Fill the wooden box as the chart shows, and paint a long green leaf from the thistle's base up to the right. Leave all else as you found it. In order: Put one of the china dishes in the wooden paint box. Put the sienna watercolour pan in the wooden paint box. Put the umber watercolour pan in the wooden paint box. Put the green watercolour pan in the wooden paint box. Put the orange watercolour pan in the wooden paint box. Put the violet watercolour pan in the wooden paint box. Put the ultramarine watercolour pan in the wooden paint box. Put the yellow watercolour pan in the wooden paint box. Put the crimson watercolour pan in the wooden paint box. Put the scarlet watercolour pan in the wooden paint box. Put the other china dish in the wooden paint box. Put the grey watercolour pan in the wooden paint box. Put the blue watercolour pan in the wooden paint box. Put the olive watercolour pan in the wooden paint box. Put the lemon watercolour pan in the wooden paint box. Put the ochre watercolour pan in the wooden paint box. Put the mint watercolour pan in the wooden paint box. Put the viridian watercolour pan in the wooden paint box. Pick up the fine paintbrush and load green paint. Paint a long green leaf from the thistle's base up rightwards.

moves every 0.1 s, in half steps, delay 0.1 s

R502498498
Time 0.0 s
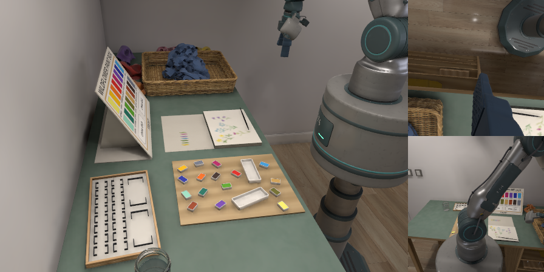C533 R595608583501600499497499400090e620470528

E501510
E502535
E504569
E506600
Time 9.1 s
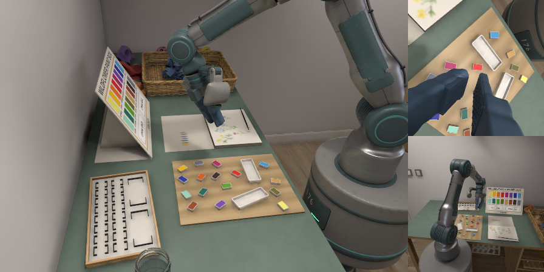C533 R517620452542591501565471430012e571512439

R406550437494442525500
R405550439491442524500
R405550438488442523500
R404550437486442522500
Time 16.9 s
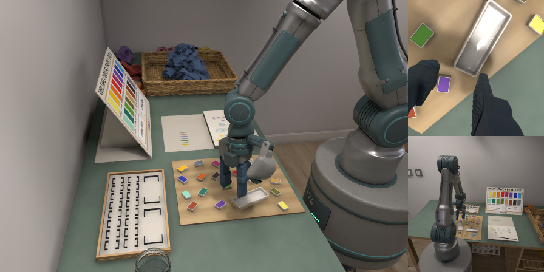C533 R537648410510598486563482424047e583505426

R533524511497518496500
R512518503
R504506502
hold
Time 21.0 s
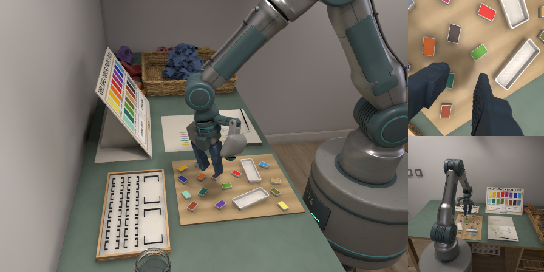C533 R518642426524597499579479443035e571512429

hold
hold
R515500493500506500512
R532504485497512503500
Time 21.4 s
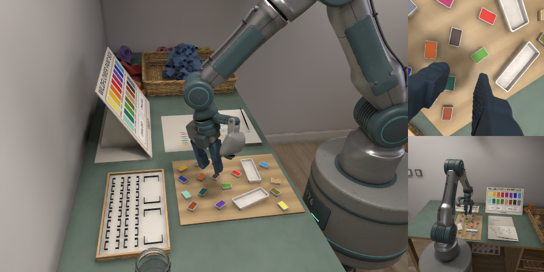C533 R518642426525597499579479443035e571512429

R551508476494522505500
R569512468493530507500
R584516462492538509500
R589520460492540509500
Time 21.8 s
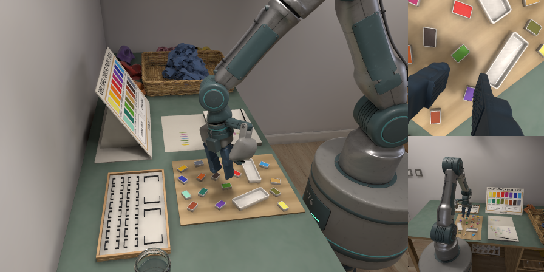C533 R528644421521597492570479432035e577508429

R579530466493536510500
R559538473493528507500
R535540485496516503500
R515532496
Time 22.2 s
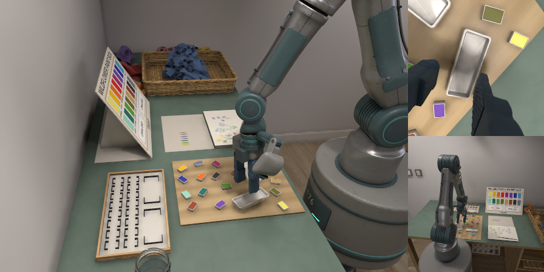C533 R544651414511598483552480417047e584505428

R504518500
hold
hold
hold
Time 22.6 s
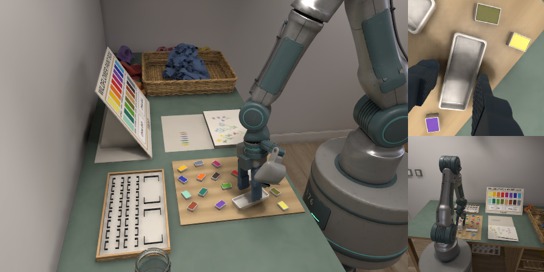C533 R546655413511598483550479416047e581506427

R504506495
R505516493
R504518495
R501516498499500502500
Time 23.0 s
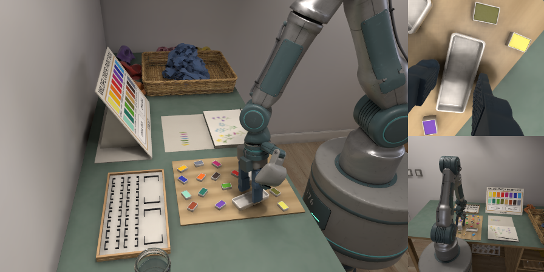C533 R547657412511598483550479416047e579507427

hold
R502502501
hold
hold
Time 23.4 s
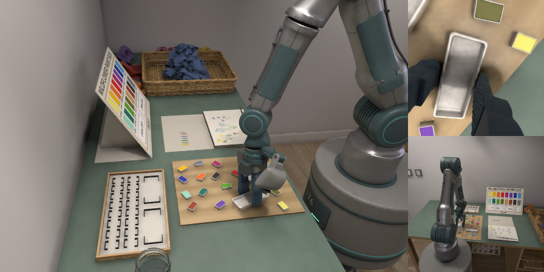C533 R547660412511598482550479416047e577509427

R501498498500500500488
hold
R502498501
hold
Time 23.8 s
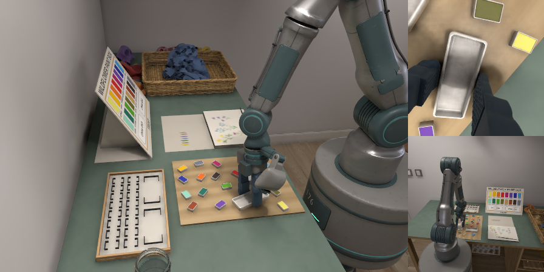C533 R546660412511598482550479416042e577509426

hold
hold
R503496499500500500493
R503484499500500500504
R498470499500498500500
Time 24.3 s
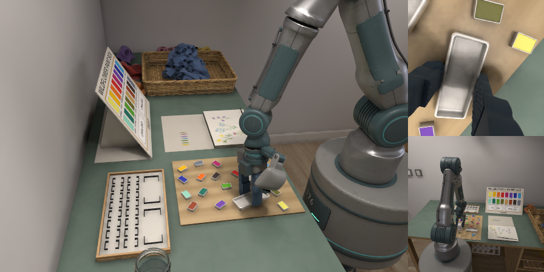C533 R547660412511598482550479416041e577509427

R487454494500492500500
R468450488500482500500
R435466478500464500500
R404488468500450500500
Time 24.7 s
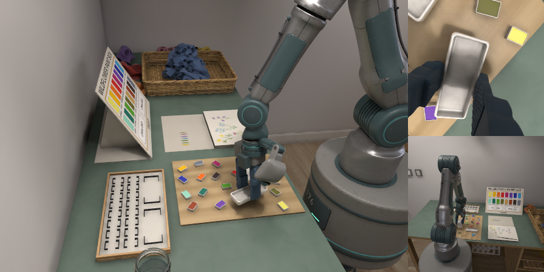C533 R543651411512598483555479419041e583505426

R387500462502442501500
R386500461502440501500
R387496464500440503500
R386498463500438503500
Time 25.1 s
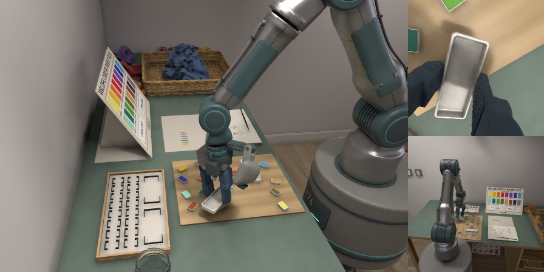C533 R520650403518598490583479448041e569514421

R385498464499438503500
R385500463499440503500
R394500466499446503500
R410502470501454504500
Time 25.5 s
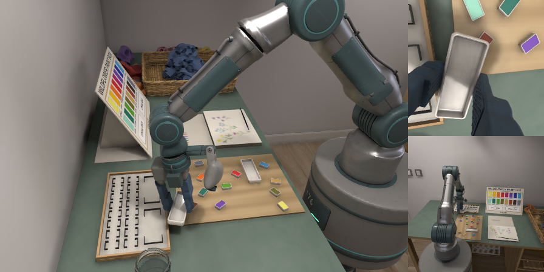C533 R495650396521598498597479491041e555528414

R442514483500470504500
R472524491500484504500
R492518498498494502500
hold
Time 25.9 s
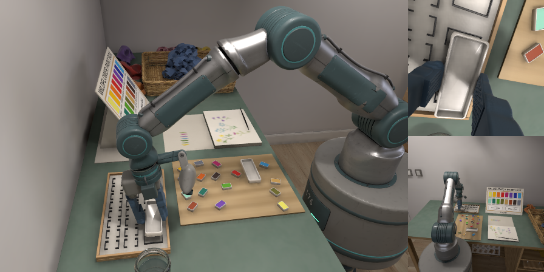C533 R481654391520598504597480515041e547539409

hold
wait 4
R502496502
hold
hold
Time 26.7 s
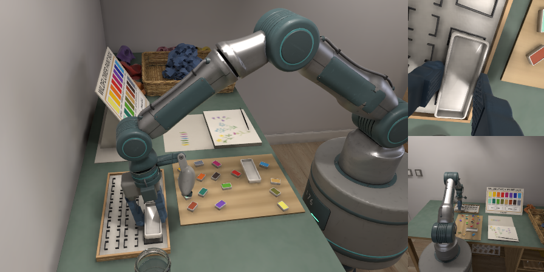C533 R481654391519598503597480516041e547540410

hold
R500504500
R500510502
R502510502
R502508502
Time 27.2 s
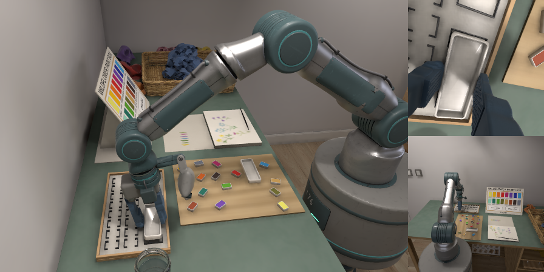C533 R480656391520598503597480516041e546541410

R502508500
R502510500
R502506500
hold
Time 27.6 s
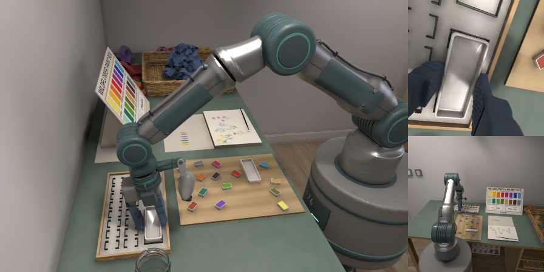C533 R480659391520598503597480516041e545542409

hold
R502498502500500500510
R502498502500500500505
hold
R500498500
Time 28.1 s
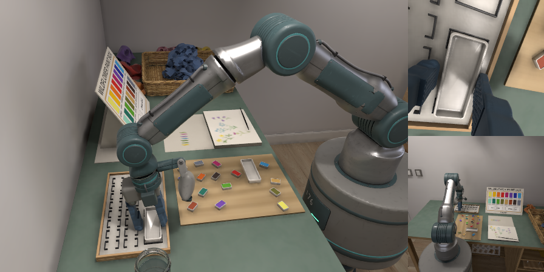C533 R481659392520598503597480516047e545542409

R496490500
R502478500
R510468506500492502500
R521464517500478500500
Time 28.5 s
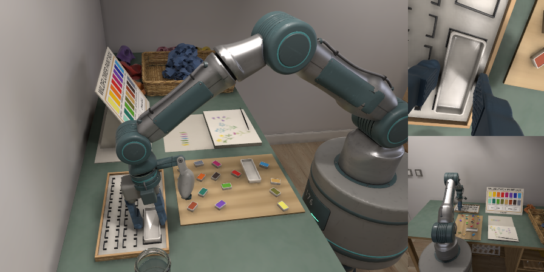C533 R480656392519598503597480516046e546541409

R536472531502462498500
R549486544502444496500
R559498551503434496500
R562500554503432497500
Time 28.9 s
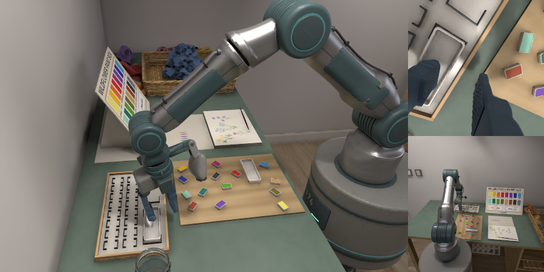C533 R489652399519598510586479547046e551534411

R559498552504434495500
R553500548505440496500
R540510536504454498500
R524520521503474500500
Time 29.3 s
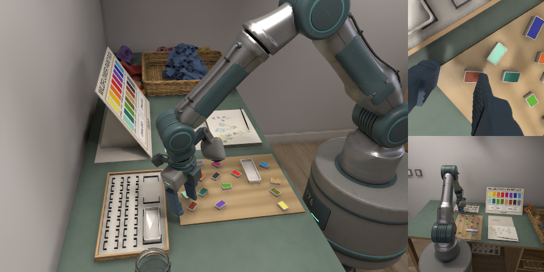C533 R500653409514597520555476580046e558525413

R509520508503490500500
R504510502
R503500500
R503496500500500500500
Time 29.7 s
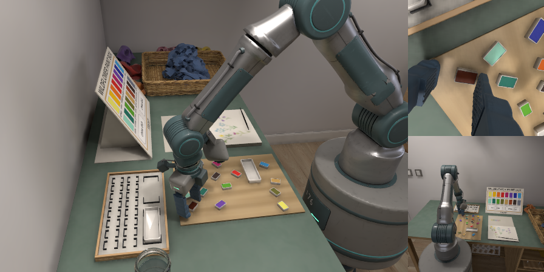C533 R502656411512597522548475584046e559525413

hold
hold
R505508506500500500488
R508516514
R507520512
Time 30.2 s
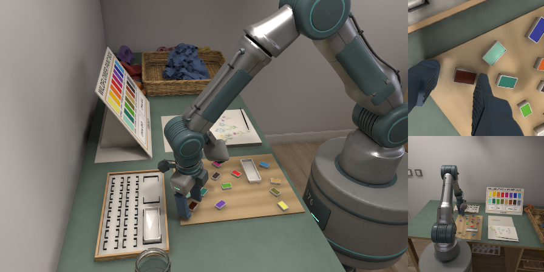C533 R503658412512597522548475584046e558525413

R504516505
R503510500
hold
hold
hold
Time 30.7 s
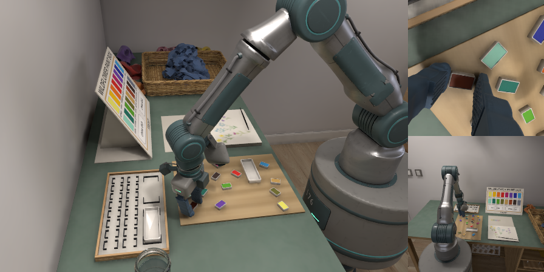C533 R503660413512597522548475584034e557526413

hold
R501500502502500499492
hold
hold
R503500500
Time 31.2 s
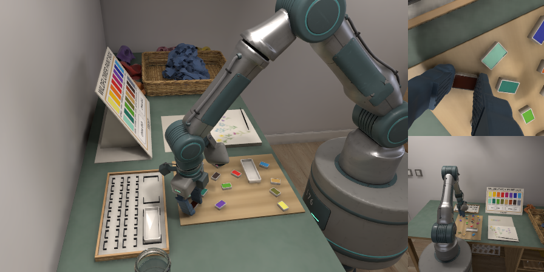C533 R503660413513597522548475584028e557526413

R503492500
R503480500500500500497
R494464502500506500500
R477454506498516501500
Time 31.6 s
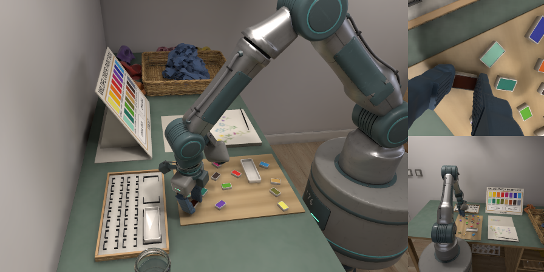C533 R503658413513597522548475584028e558525413

R444460510498534501500
R410480515498554501500
R387498517499566499500
R378502519498572499500
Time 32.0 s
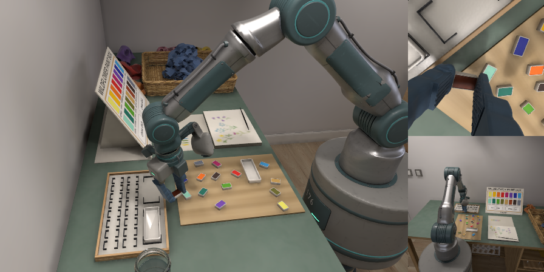C533 R488652415518597517572476565028e554529417

R385500518499570502500
R397500518498564504500
R424508512499548504500
R456522507500528502500
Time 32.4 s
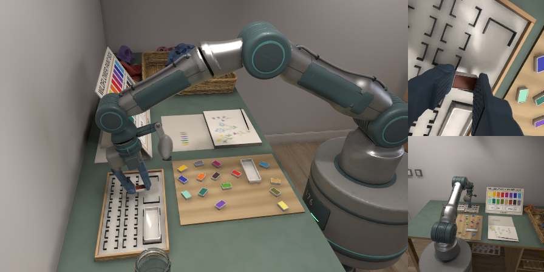C533 R465652419524597506594476524028e538550422

R482524501500512502500
R494512500
hold
hold
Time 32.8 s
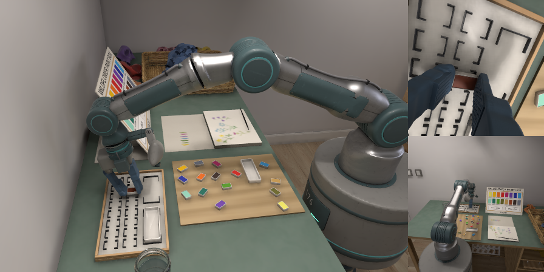C533 R460656419524597504596476516028e534559423

R502498500
R502500500
R502504498500502502500
R500506498
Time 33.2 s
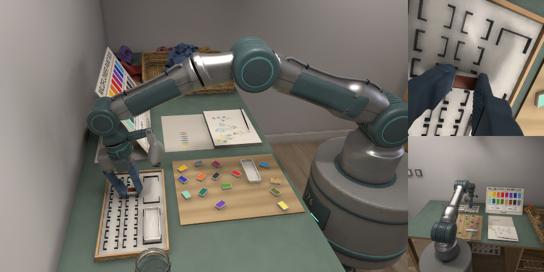C533 R460657419523597504596476516028e534559423

R502504498500502500500
R502502500
hold
hold
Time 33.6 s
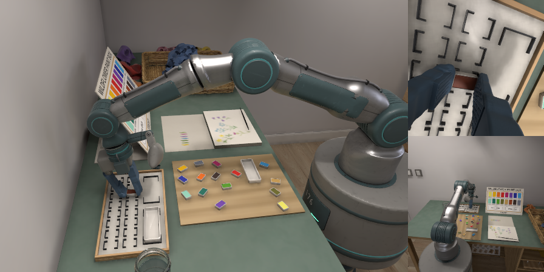C533 R460658419523597503596477514028e534560423

hold
R504498500500500500503
hold
R502490500
R502476500
R514468504500494500500
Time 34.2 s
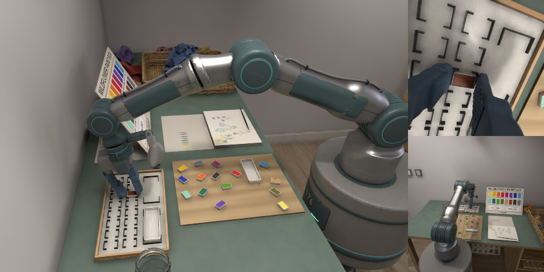C533 R460657419523597503596476514031e534559423

R536468513500486500500
R561476526500476500500
R586486536502468500500
R600496542502462500500
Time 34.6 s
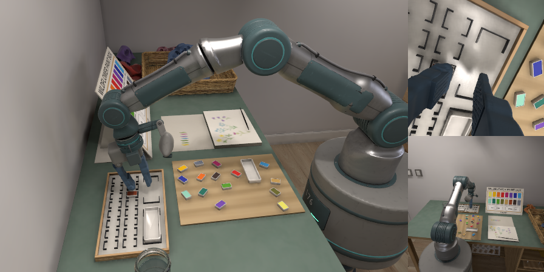C533 R469652423522597506593477527031e539548424

R606498544502458498500
R606498545501456498500
R605498544501458498500
R605498545503458499500
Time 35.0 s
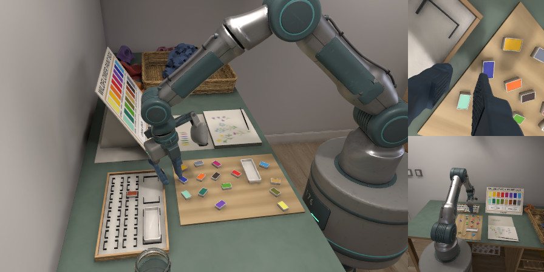C533 R491652432519597513581477555031e551530427

R605498546504458497500
R600500542502460497500
R590502537501464498500
R568510529501474499500
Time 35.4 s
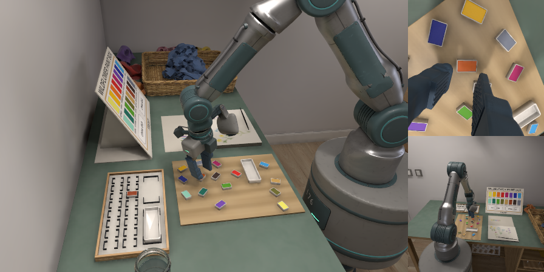C533 R513652441515597519560476576031e564518430

R538520516501486499500
R514520506501494499500
R506510500
hold
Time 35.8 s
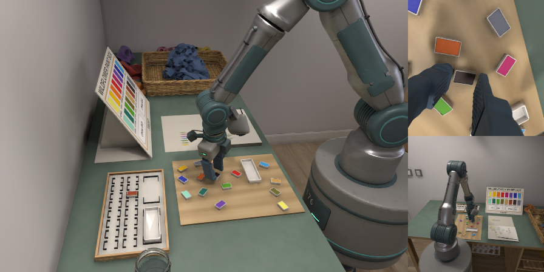C533 R520656445513597521552475582031e567515431

hold
hold
R500498500500500500503
hold
R504502502
